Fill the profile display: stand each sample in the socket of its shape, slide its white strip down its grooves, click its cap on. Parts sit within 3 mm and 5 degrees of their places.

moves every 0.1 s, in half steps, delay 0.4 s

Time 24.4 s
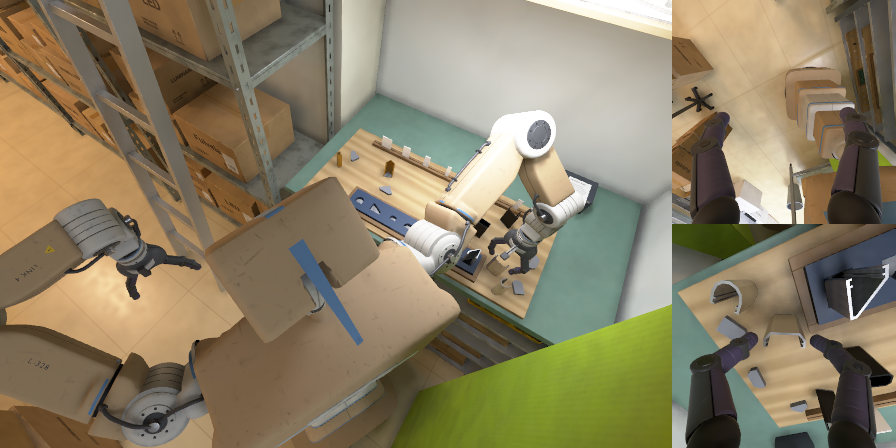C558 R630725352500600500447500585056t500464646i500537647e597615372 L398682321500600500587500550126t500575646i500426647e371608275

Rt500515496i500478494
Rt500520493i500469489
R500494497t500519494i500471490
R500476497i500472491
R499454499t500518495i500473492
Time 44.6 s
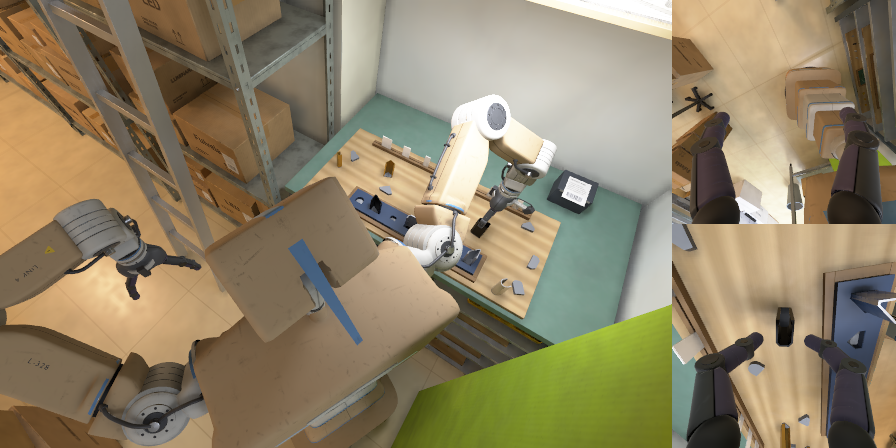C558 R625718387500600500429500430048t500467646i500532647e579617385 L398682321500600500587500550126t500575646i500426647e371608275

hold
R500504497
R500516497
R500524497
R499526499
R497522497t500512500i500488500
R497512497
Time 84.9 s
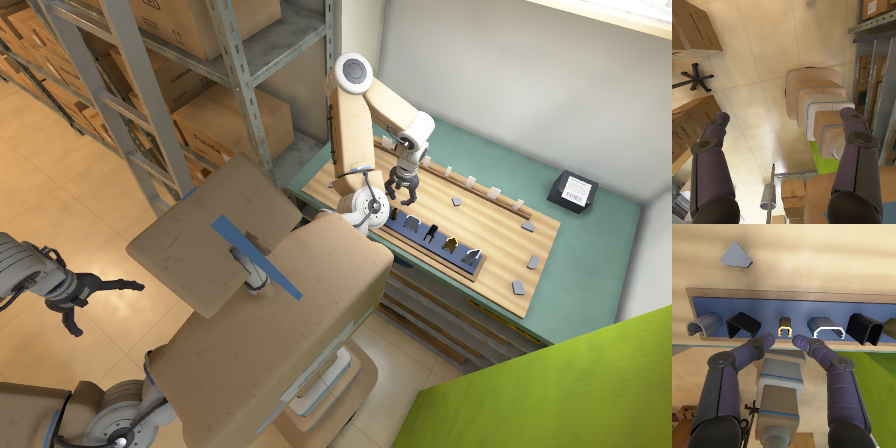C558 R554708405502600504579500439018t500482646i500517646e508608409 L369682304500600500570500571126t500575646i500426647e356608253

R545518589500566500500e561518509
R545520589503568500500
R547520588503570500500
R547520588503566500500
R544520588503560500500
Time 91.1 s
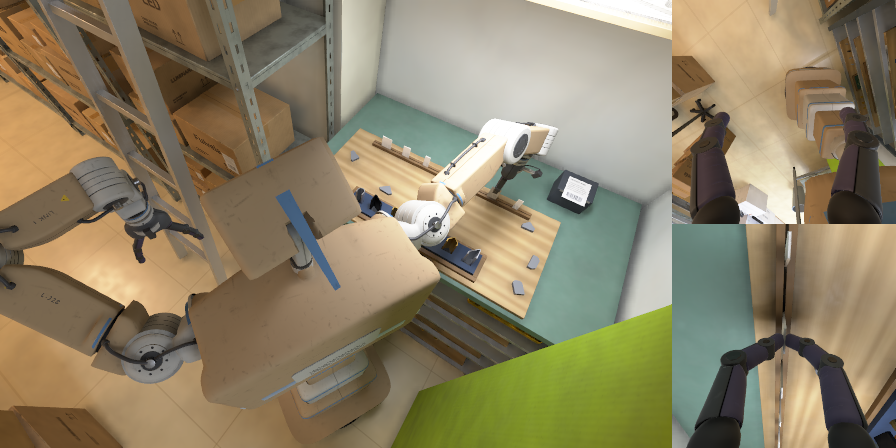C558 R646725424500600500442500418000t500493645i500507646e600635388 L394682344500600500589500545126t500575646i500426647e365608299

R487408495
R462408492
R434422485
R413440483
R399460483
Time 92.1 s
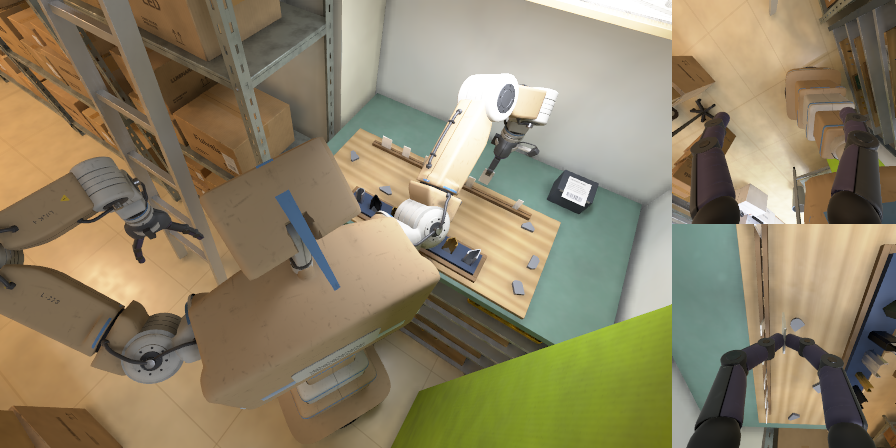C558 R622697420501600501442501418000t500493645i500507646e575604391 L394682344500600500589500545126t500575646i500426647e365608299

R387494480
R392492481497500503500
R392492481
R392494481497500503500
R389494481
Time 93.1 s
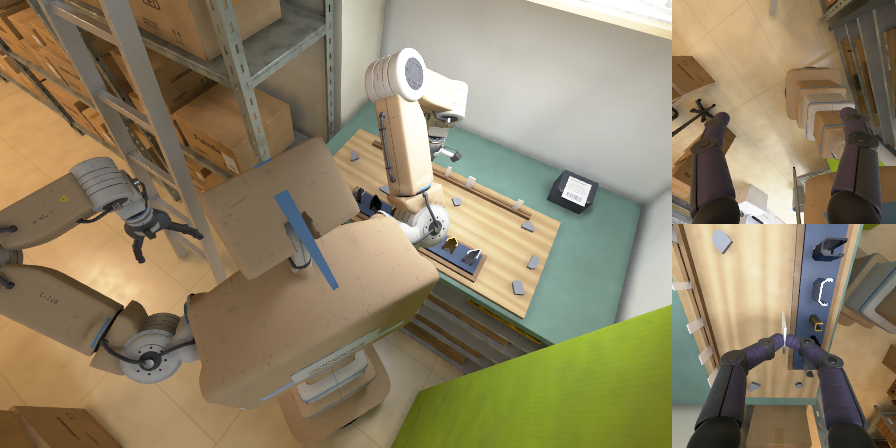C558 R563693411499600498442498418000t500493645i500507646e526592382 L394682344500600500589500545126t500575646i500426647e365608299

R437536488e462524497
R466536493
R486532497500500503500
R499518499
R501504499
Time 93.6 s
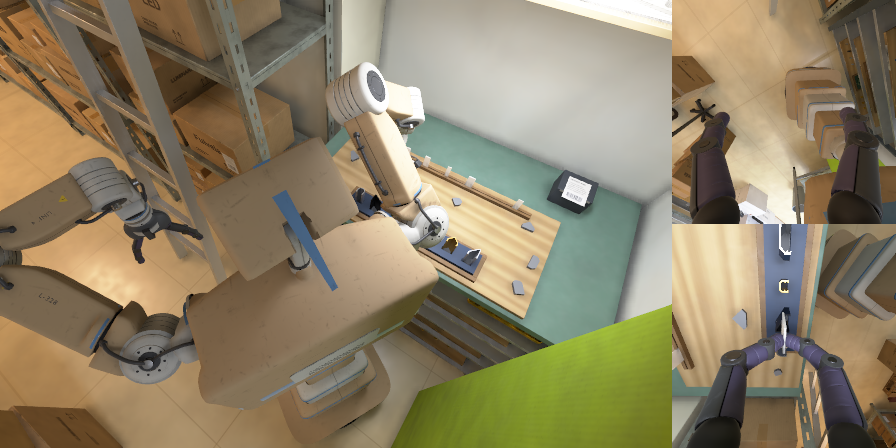C558 R538699408499600497442498418000t500493645i500507646e510595374 L394682344500600500589500545126t500575646i500426647e365608299

hold
hold
hold
hold
R503498500
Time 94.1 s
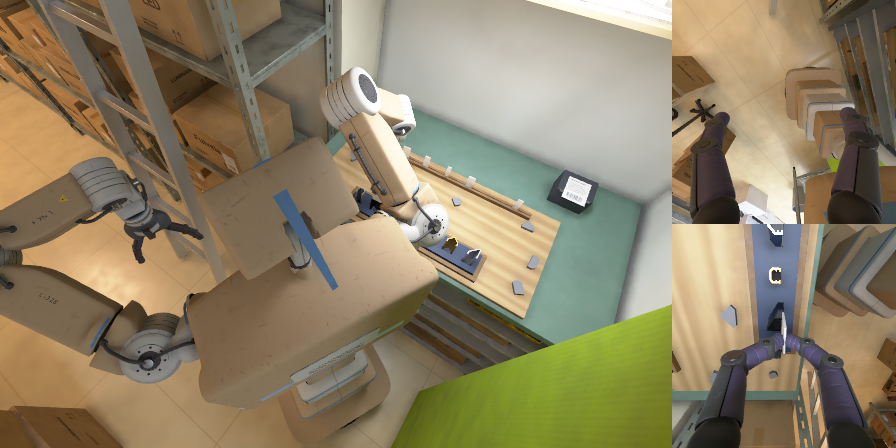C558 R536703407498600497442497418000t500493645i500507646e509598377 L394682344500600500589500545126t500575646i500426647e365608299

R504500502
hold
hold
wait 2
R501500499
R501504499
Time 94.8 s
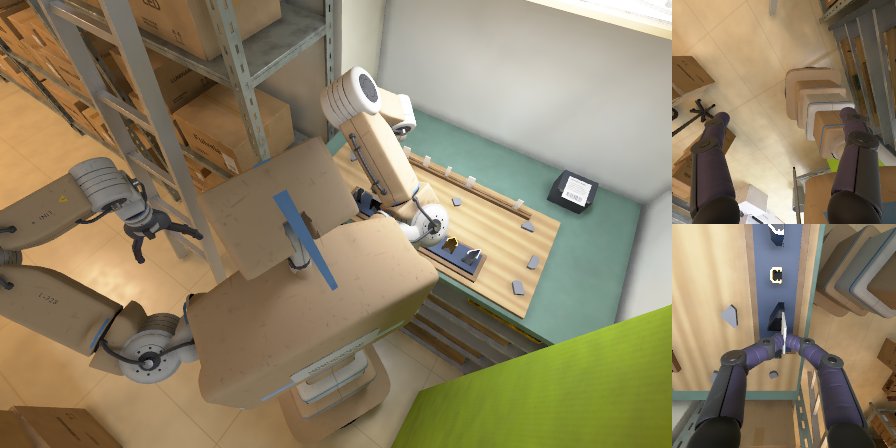C558 R536704408498600497443497418000t500493645i500507646e509598377 L394682344500600500589500545126t500575646i500426647e365608299

R501506499
R501506499
R501506499
R501508499
R501508499
R501506499
hold
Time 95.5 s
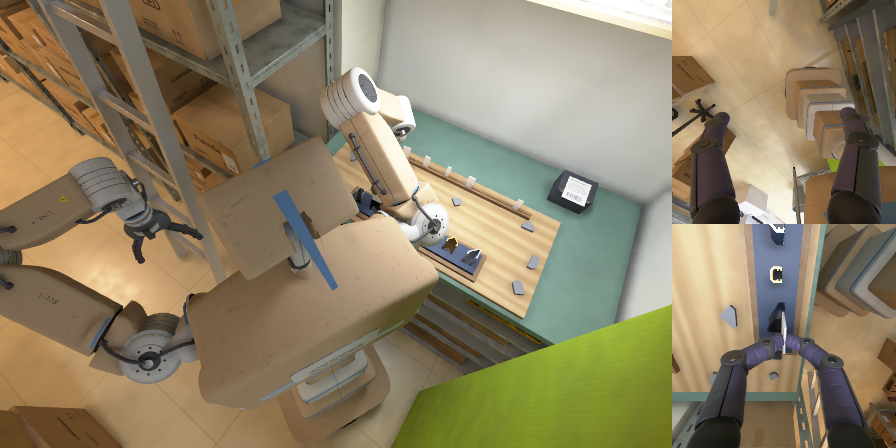C558 R536705408498600497443497418000t500493645i500507646e509599378 L394682344500600500589500545126t500575646i500426647e365608299

hold
R503510497
R503524497
R504534499499500501500
R503536500t500510495i500484492
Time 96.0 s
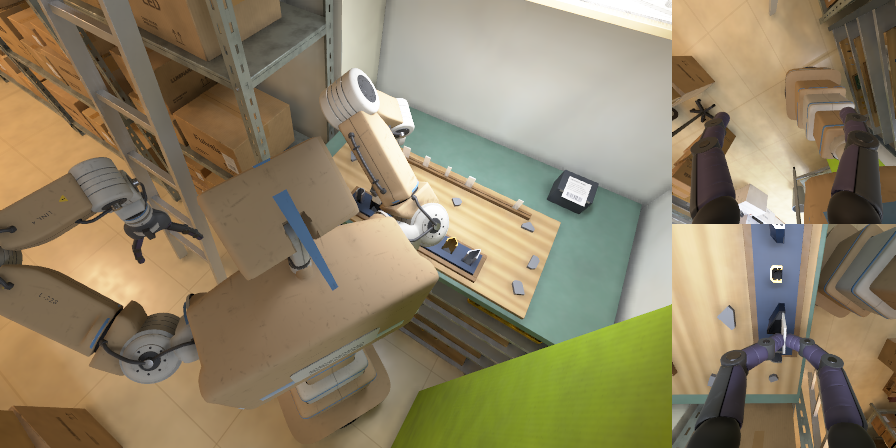C558 R536707408498600497443497418000t500493645i500507646e508600380 L394682344500600500589500545126t500575646i500426647e365608299

R503530500t500504499i500494498
R503522497t500499500i500501500
R503512497t500497500i500503500
R503506497t500495499i500505499
R501502499t500493500i500506500
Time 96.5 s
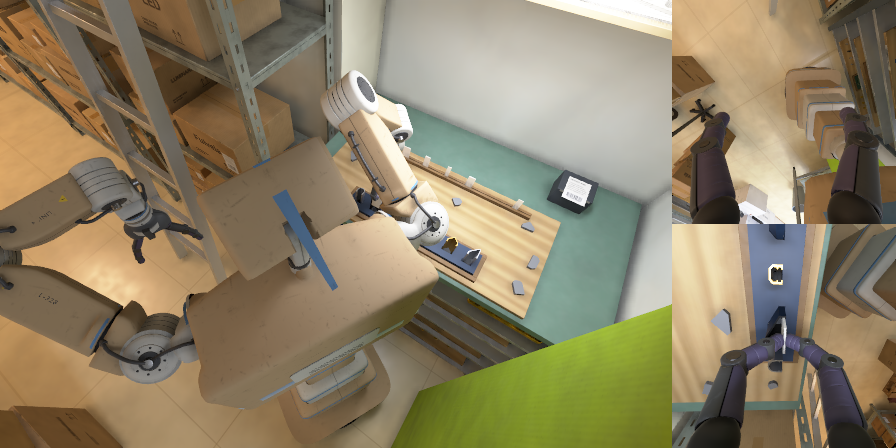C558 R536715408498600496443496418000t500493645i500507646e509606386 L394682344500600500589500545126t500575646i500426647e365608299

hold
hold
hold
hold
R508478500t500497500i500504500
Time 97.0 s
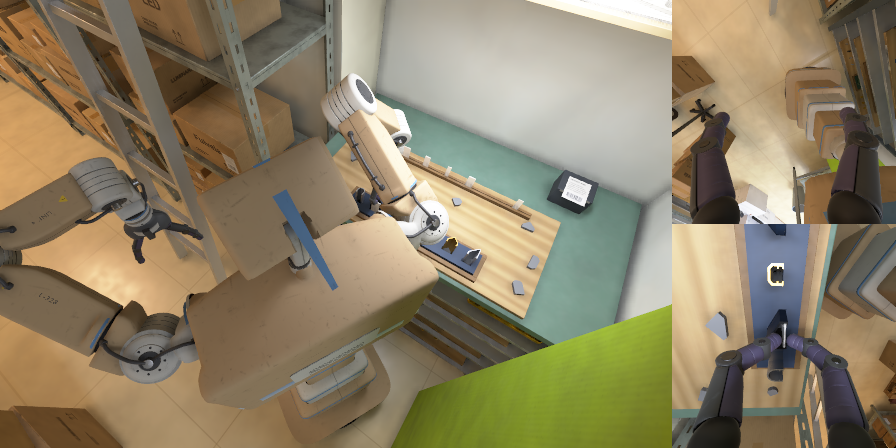C558 R537718408498600497443496418010t500486645i500513646e509608387 L394682344500600500589500545126t500575646i500426647e365608299

R520458503
R548454513t500497500e541468500
R577460521
R598476529500500500500
R606494534
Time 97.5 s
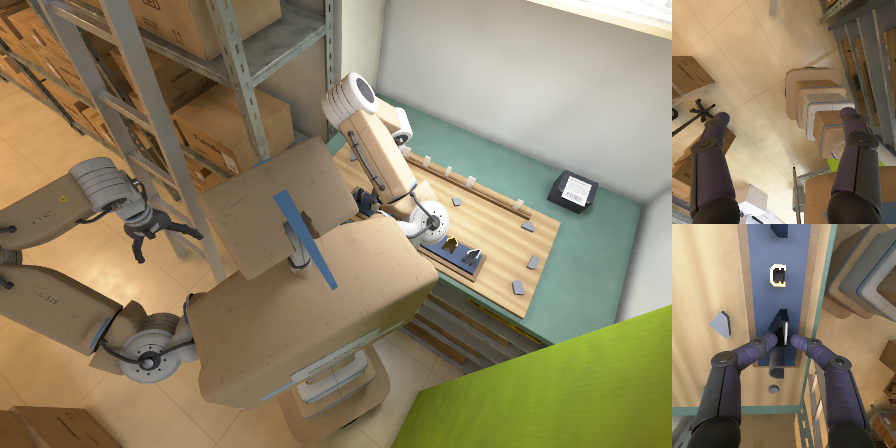C558 R538715409498600497443496418016t500483646i500516646e509607386 L394682344500600500589500545126t500575646i500426647e365608299

R608508533501500499500
R605512530
R605512530503502497500
R604512529e584524528
R602512530503500497500e587526523
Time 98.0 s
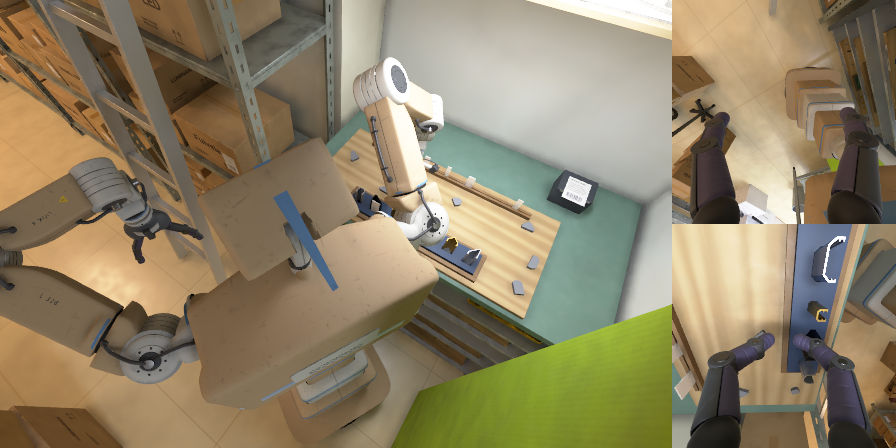C558 R560709416497600497443496418021t500481646i500519646e525602392 L394682344500600500589500545126t500575646i500426647e365608299

R604512532503500497500
R604514532
R601514531503500497500
R601512531
R600510530506500497500
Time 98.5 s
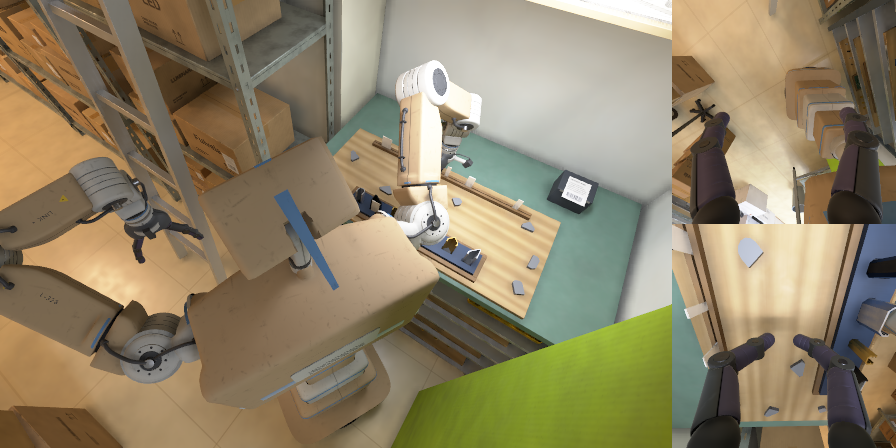C558 R592714426498600498442497418021t500481646i500519646e554611402 L394682344500600500589500545126t500575646i500426647e365608299

R588510527
R574508524
R555504517
R536500512
R517498506
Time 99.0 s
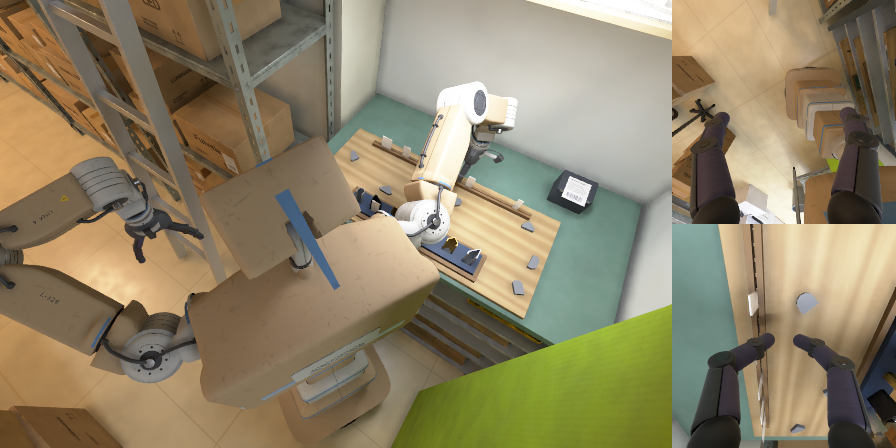C558 R617718433499600499442499418021t500481646i500519646e574620401 L394682344500600500589500545126t500575646i500426647e365608299

R506498500501502499500
hold
hold
hold
hold
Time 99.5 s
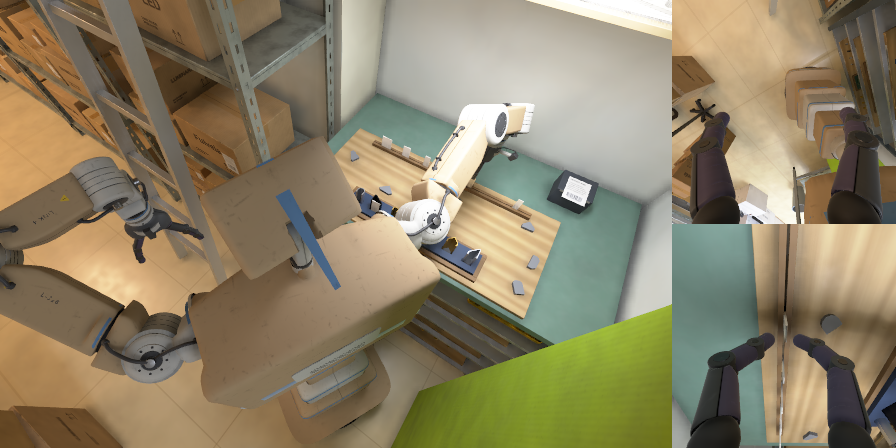C558 R628719437500600500442499419021t500481646i500519646e589630397 L394682344500600500589500545126t500575646i500426647e365608299

R496494496
R493494496
hold
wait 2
R499506496
R499516496t500504500i500495500
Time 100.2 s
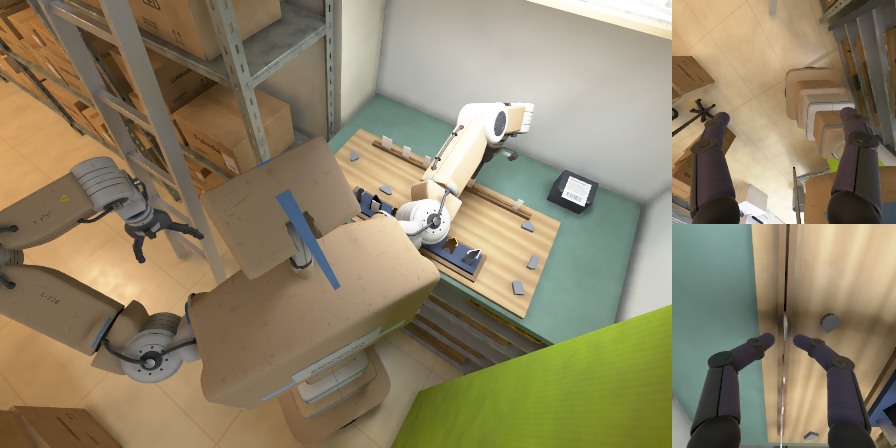C558 R628719437500600500441500419021t500481646i500519646e588629397 L394682344500600500589500545126t500575646i500426647e365608299

R500520497500498500500
R500520497t500504500
R499514496t500504500i500495500
R497506497t500504500i500495500
Rt500504500i500495500
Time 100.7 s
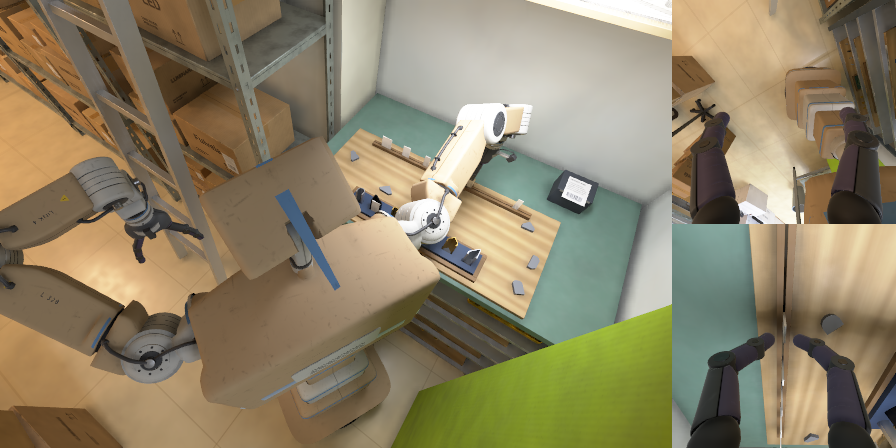C558 R628722437500600500442500419017t500483646i500517647e588632398 L394682344500600500589500545126t500575646i500426647e365608299

Rt500504500i500495500
Rt500504500i500495500
Rt500504500i500495500
Rt500501500i500498499
Rt500505497i500490495
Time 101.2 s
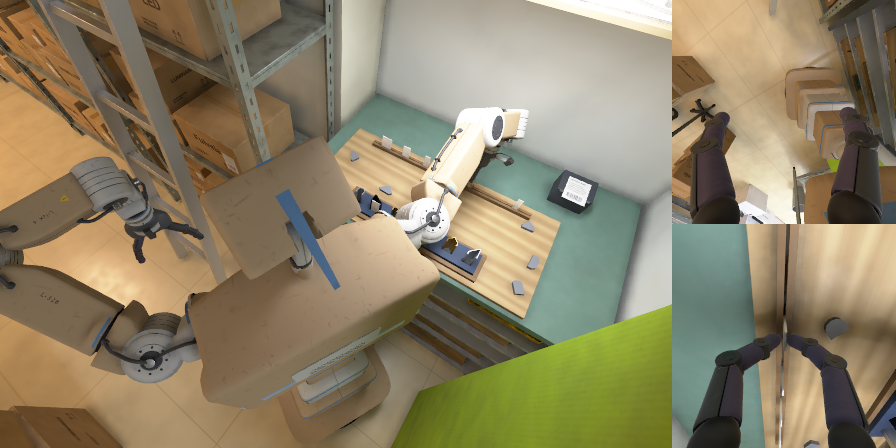C558 R627725437500600500442500418004t500489646i500510647e588633398 L394682344500600500589500545126t500575646i500426647e365608299

R499494496t500511494i500482490
R499478496t500514492i500478488
R499458496i500480489
R497432491i500480489
R495414483t500513494
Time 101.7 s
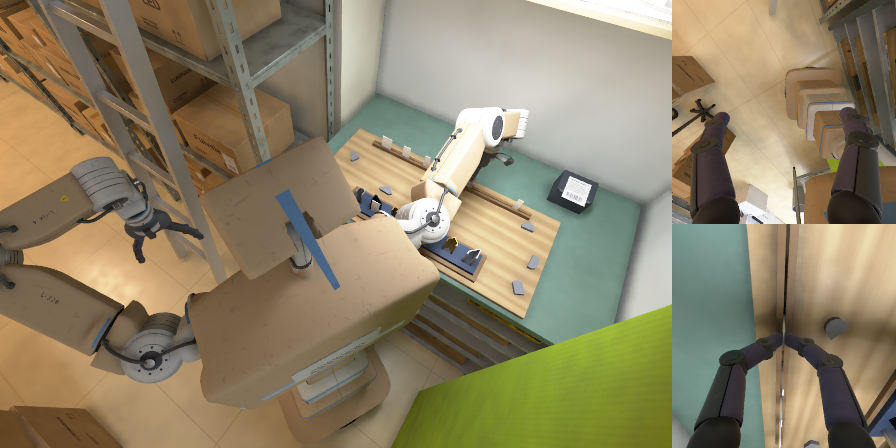C558 R627725437500600500442500418000t500491646i500507646e589633398 L394682344500600500589500545126t500575646i500426647e365608299

R486420456
R480436429
R477454412497500500500
R476468402
R475482400e456466497
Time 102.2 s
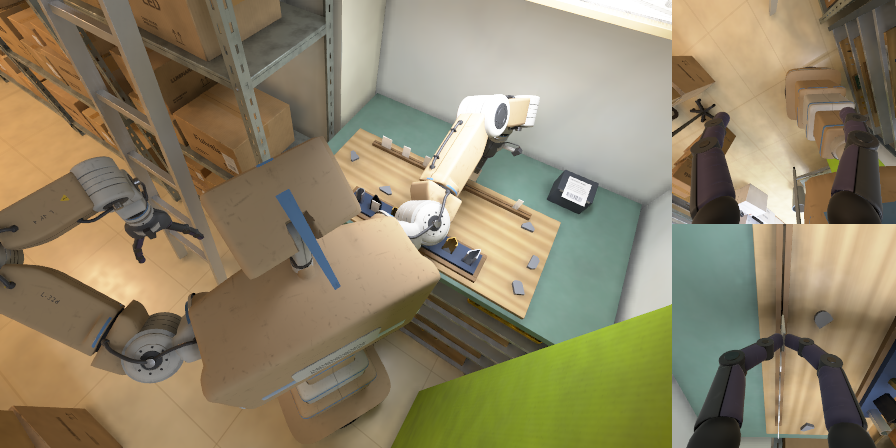C558 R626708433500600500442500418000t500492645i500506646e584619396 L394682344500600500589500545126t500575646i500426647e365608299

R473488399497500503500
R474490396
R475492397496500501500
R474494396494500503500
R474492396
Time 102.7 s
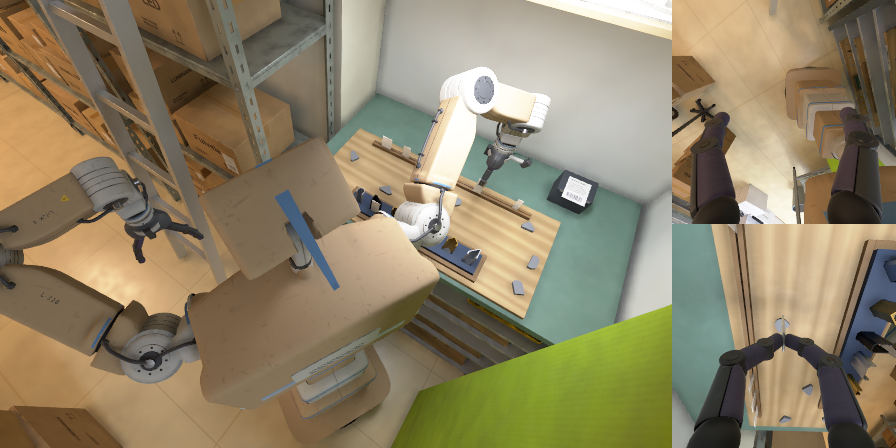C558 R621701411500600500442500418000t500492645i500506646e572608396 L394682344500600500589500545126t500575646i500426647e365608299

R474492396
R474492396496498501500
R473492399
R475496403
R479506416
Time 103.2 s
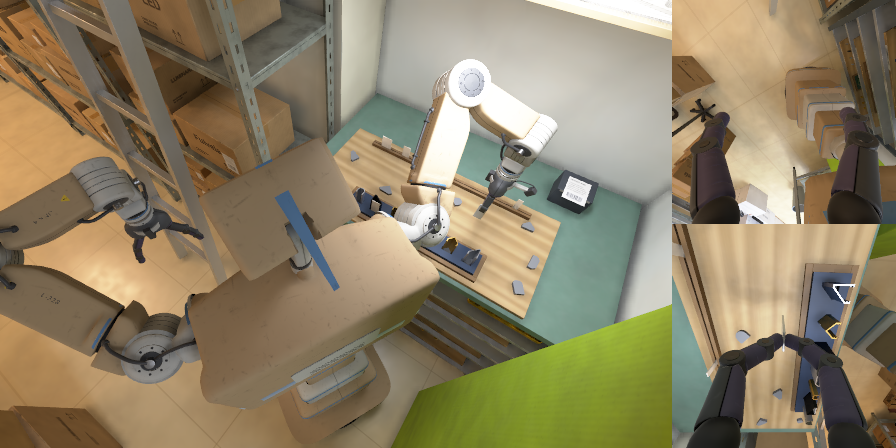C558 R613699381499600499442498419000t500492645i500506646e567604395 L394682344500600500589500545126t500575646i500426647e365608299

R484516433497500503500
R491524462
R496526484e517510501
R500514494
R500502497
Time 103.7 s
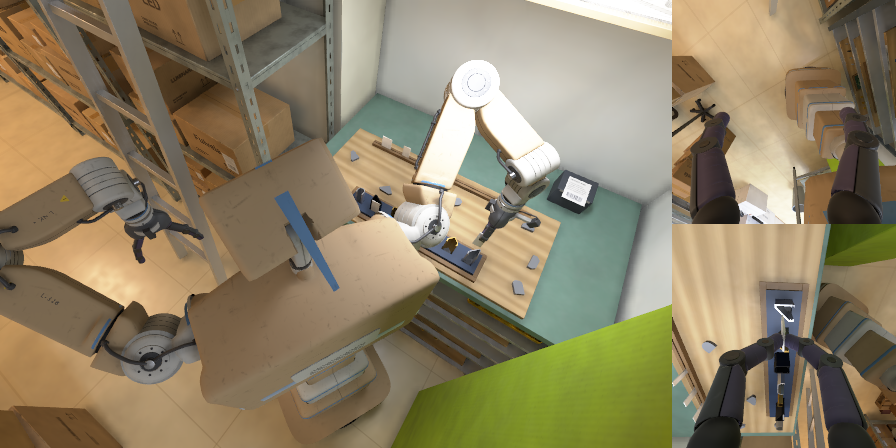C558 R608699360499600498442497418000t500492645i500506646e571604393 L394682344500600500589500545126t500575646i500426647e365608299

hold
hold
hold
R500500497500498500500
R500504497
R499506496
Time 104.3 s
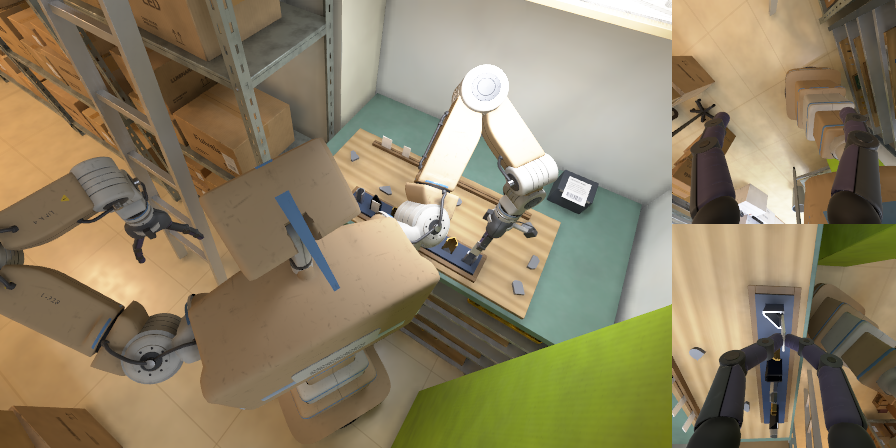C558 R607704357498600497442496418000t500492645i500506646e576606392 L394682344500600500589500545126t500575646i500426647e365608299

R499506496
R500506497
R500506497
R499506496
R499504496
hold
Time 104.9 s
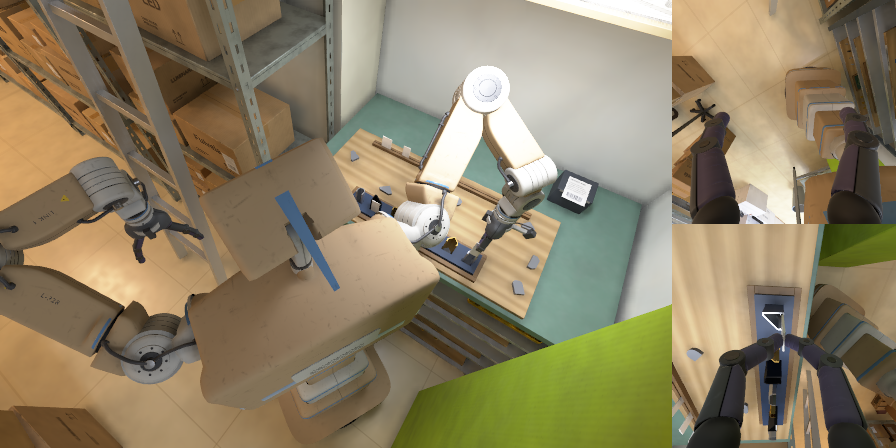C558 R607706356498600496443496418000t500492645i500506646e577607392 L394682344500600500589500545126t500575646i500426647e365608299

hold
hold
R499510499
R499524499
R500532497500498500500
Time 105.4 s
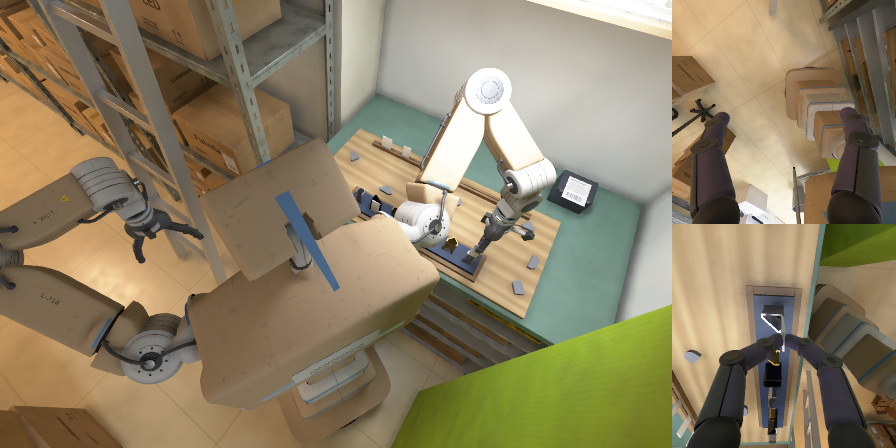C558 R607707356498600496443496418000t500492645i500506646e578608392 L394682344500600500589500545126t500575646i500426647e365608299

R500534497t500510495i500484492
R500530497500500500500t500503499i500495498
R500522497t500499500i500501500
R499512499t500497500i500503500
R499504499t500495500i500505500
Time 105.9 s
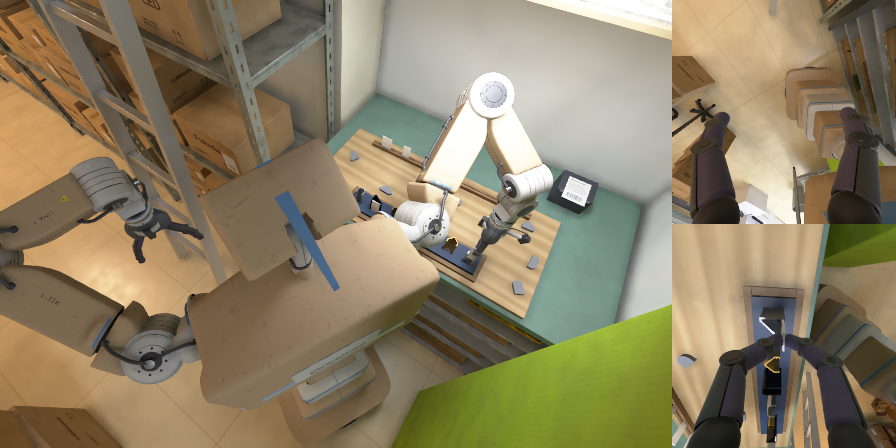C558 R607713356497600496444495417000t500492645i500506646e581611393 L394682344500600500589500545126t500575646i500426647e365608299

Rt500493500i500507500
Rt500496500
hold
hold
R504478502t500496500i500504500
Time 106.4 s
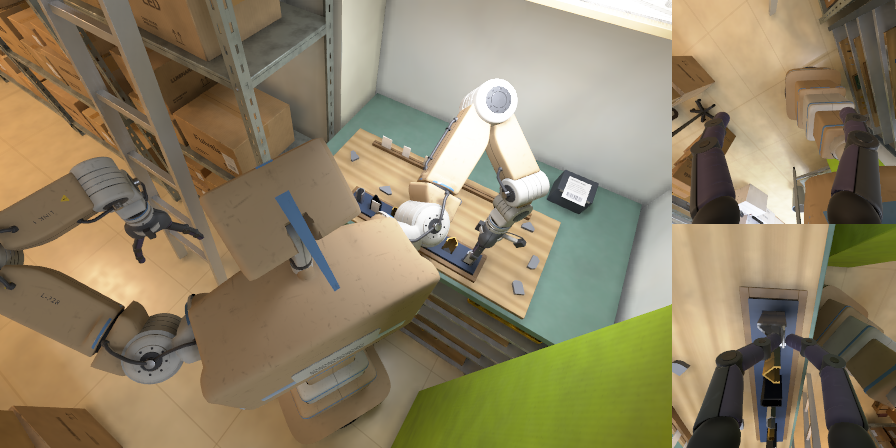C558 R607718357497600496444495417008t500487645i500511646e584614393 L394682344500600500589500545126t500575646i500426647e365608299

R511460509t500496501
R533454529
R556460551
R570476566
R576494572504500499500
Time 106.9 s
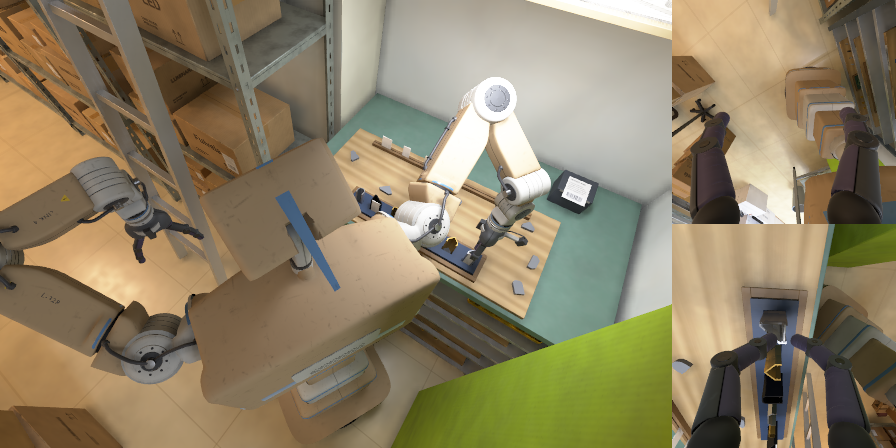C558 R608715357498600496444495418016t500483645i500516646e583613393 L394682344500600500589500545126t500575646i500426647e365608299

R581506575
R580512573503502497500
R577514573504502496500
R576514572
R578514572504502496500
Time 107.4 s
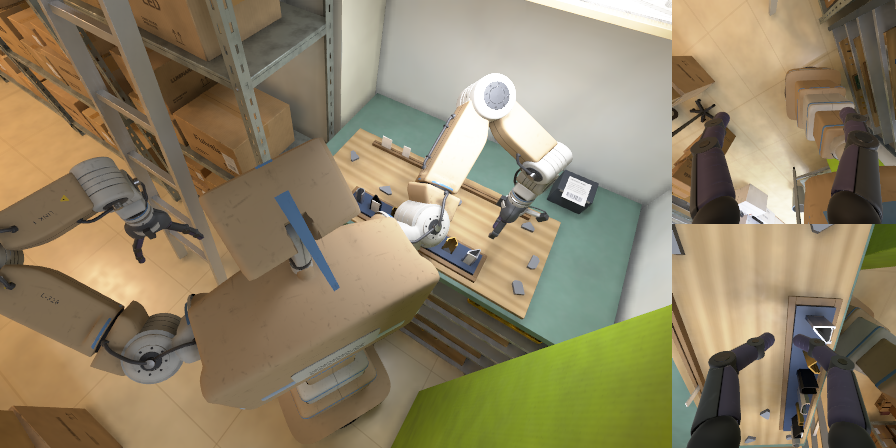C558 R625709373498600497444496418021t500481646i500518646e581610392 L394682344500600500589500545126t500575646i500426647e365608299

R577516570
R569514564
R558510556504500496500
R541506538
R528504523
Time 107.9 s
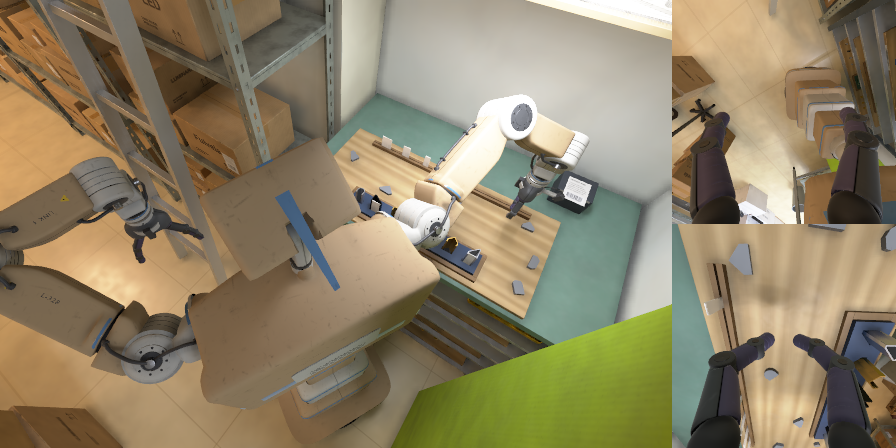C558 R646713394499600498442498418021t500481646i500518646e594618387 L394682344500600500589500545126t500575646i500426647e365608299

R514502509
R504500502
hold
hold
hold
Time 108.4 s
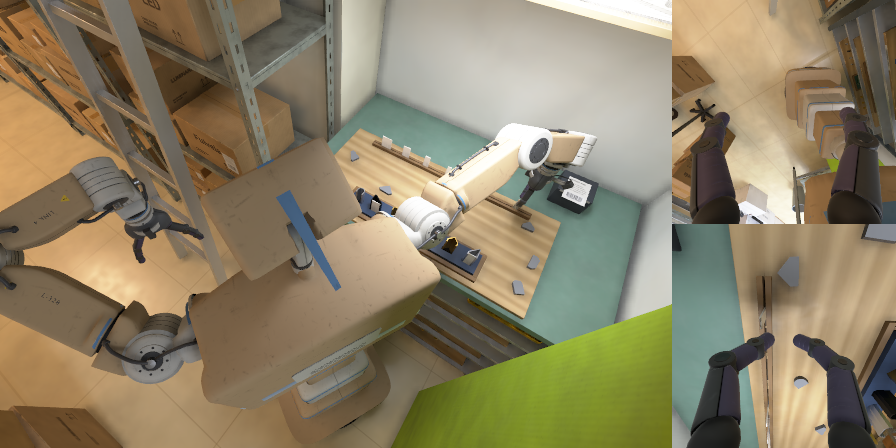C558 R658716406500600499442500418021t500481646i500518646e607631378 L394682344500600500589500545126t500575646i500426647e365608299

R499496496
B501496499
B504487499
B507479499
B507480499
B504490499
hold
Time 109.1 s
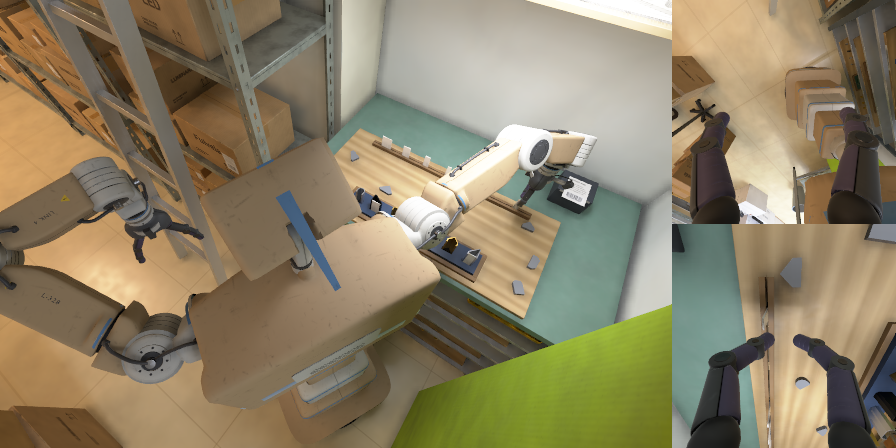C558 R659716406501600500442500418021t500481646i500518646e607631379 L394682344500600500589500545126t500575646i500426647e366608300

hold
hold
hold
hold
hold
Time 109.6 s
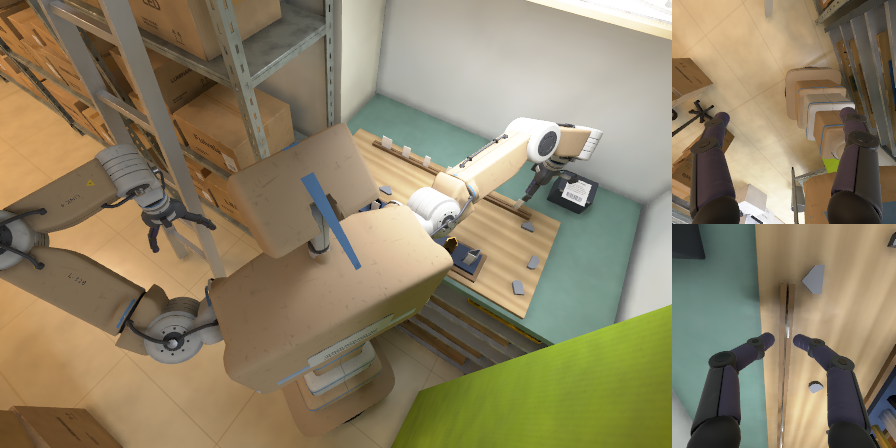C558 R664716411501600500442500419021t500481646i500518646e612630384 L400682350500600500589500545126t500575646i500426647e370608304

hold
hold
hold
R499512499
R500528500501500501500t500506500i500495500
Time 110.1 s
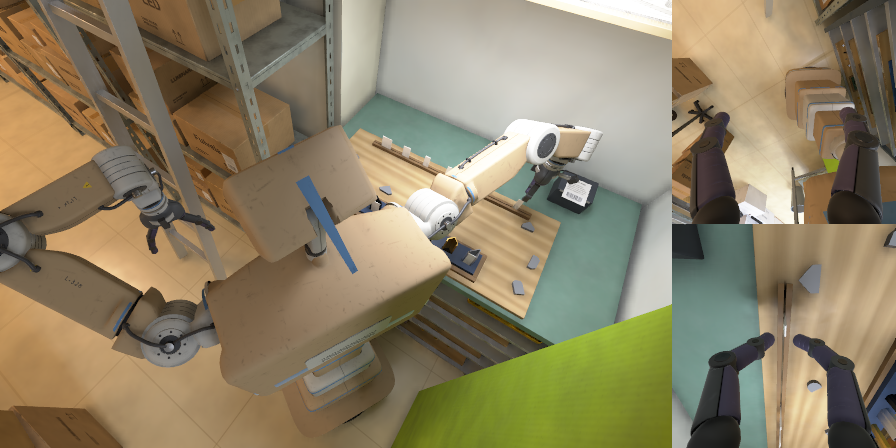C558 R664717411500600500442500419021t500481646i500518646e613631384 L400682350500600500589500545126t500575646i500426647e371608305

R499532499
R497530497t500506500
R497520497t500506500i500495500
R497510497t500506500i500495500
R499502499t500506500i500495500
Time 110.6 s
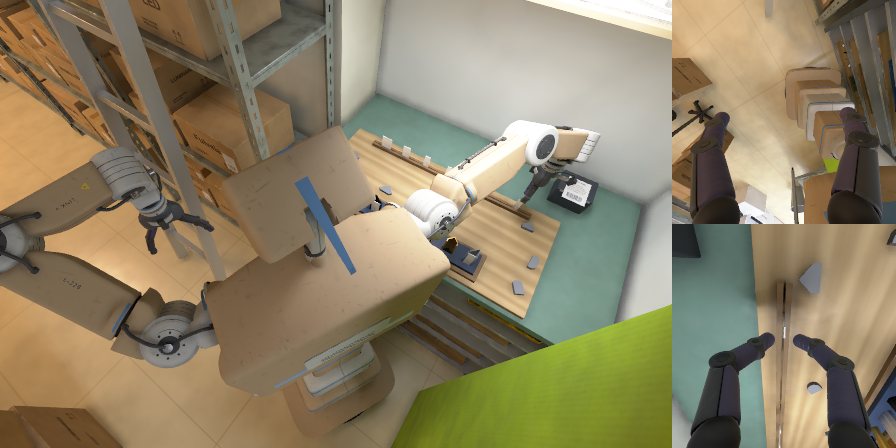C558 R664719411500600500442500419019t500482646i500518646e613633384 L400682350500600500589500545126t500575646i500426647e371608305

Rt500505500i500495500
Ri500495500
Rt500505497i500492496
Rt500511494i500484492
Rt500515491i500478487
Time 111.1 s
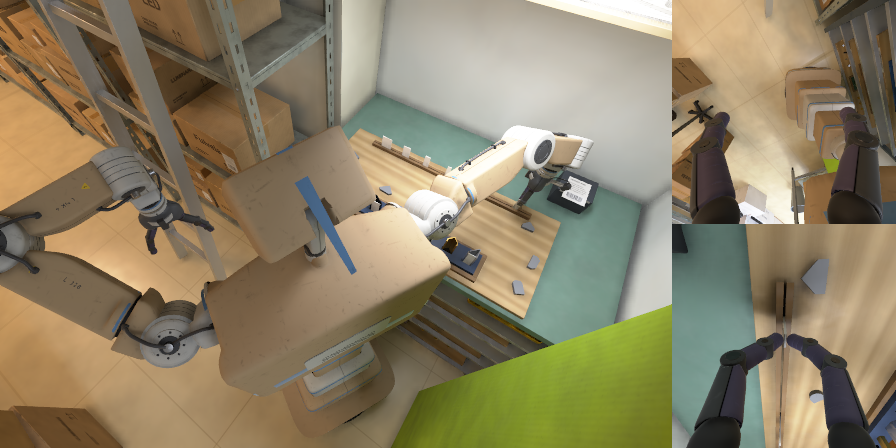C558 R664725411500600500442500419001t500492647i500510647e614636384 L400682350500600500589500545126t500575646i500426647e371608305

R499494496i500479489
R499480496i500479489
R497460497t500514493
R497438497
R500422497
R499424496
R499434496
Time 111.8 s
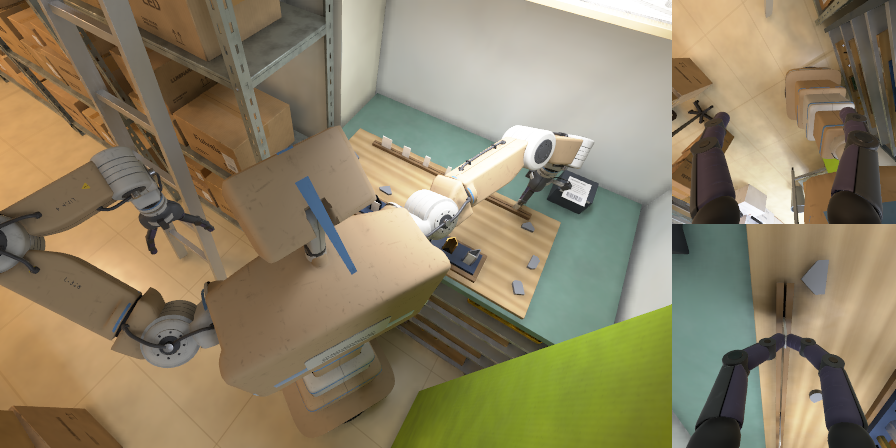C558 R664723411500600500442500419000t500494645i500508646e613634384 L400682350500600500589500545126t500575646i500426647e371608305

R499450496
R499464496
R499480496
hold
hold
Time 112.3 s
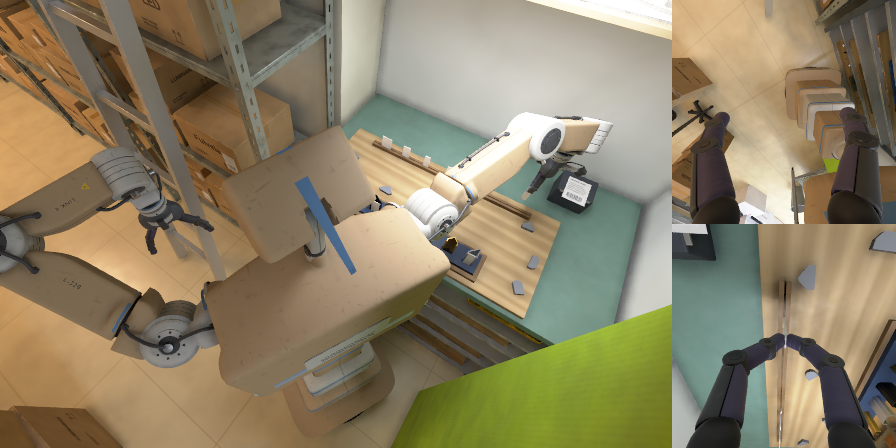C558 R664706411500600501442501419000t500494645i500508646e612625382 L400682350500600500589500545126t500575646i500426647e371608305

hold
B502501500
B508505500
B516512500
R493494501 B525518500
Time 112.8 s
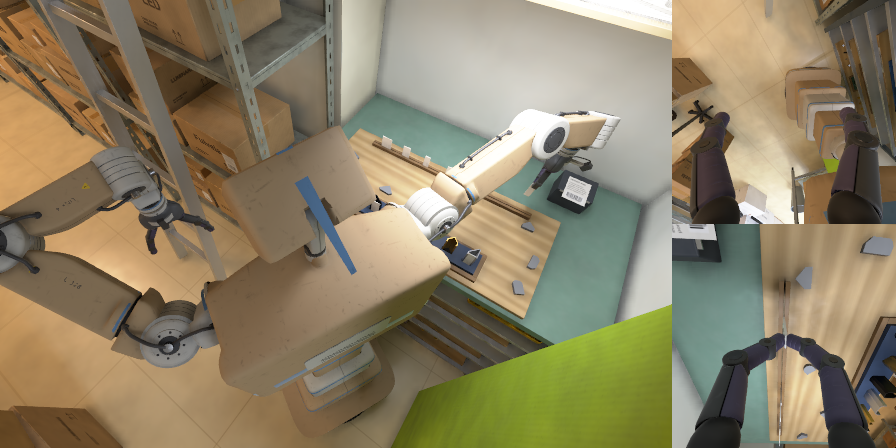C558 R664702411500600500442500419000t500494645i500508646e612623381 L400682350500600500589500545126t500575646i500426647e371608305

B532523500
B538526500
B543530500
B546532500
B547533500
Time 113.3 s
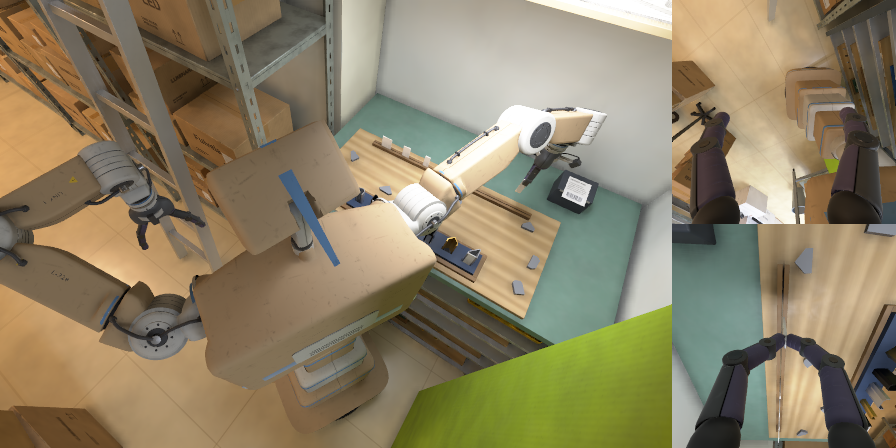C558 R653702417500600500442500419000t500494645i500508646e600622387 L389682356500600500589500545126t500575646i500426647e359608311

B545532500
B544531500
B538527500
B534524500
B527519500
